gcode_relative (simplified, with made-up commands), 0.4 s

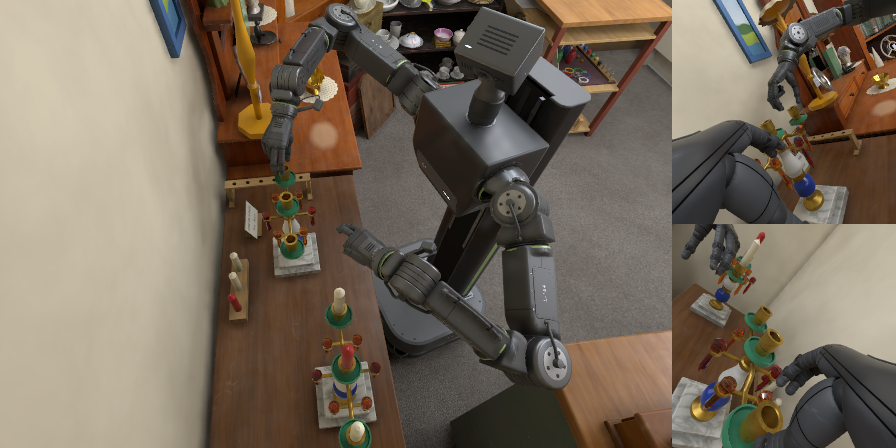R 489 -156 274, 12 16 -98, 59 78 20, 48, tips 12 9 105, 20 69 105, 6 69 105, -8 34 50, -18 33 45. L 405 122 253, -3 -48 -88, -45 79 -42, 81, tips 13 11 103, 20 -89 104, 5 -90 105, -8 -34 55, -18 -32 50. Base. Camera 619 512 951, -22 -54 -81, -93 38 0

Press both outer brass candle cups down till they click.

T1 G91 G1 X-0.4 Y0.2 Z2.8 A0.0 B0.0 C0.0 S50.1
T1 M100 (ring) 0.1 0.7 2.2
T1 M100 (little) -0.4 -0.2 2.1
